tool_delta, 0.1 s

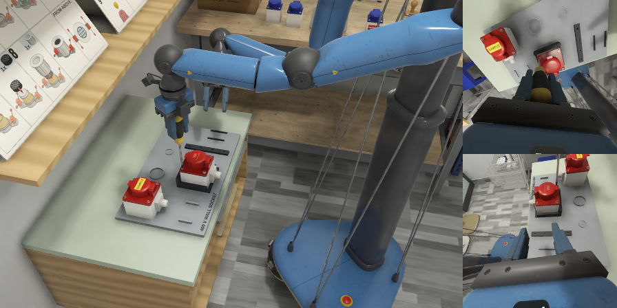R -59 861 1105, -8 64 -76, -99 0 11, 47. L -154 793 917, 0 100 0, 72 0 70, 30. Base. Camera 1025, -1 69 72, 100 1 0

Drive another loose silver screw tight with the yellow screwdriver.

R500501500 L499501503499500552470 B500500500
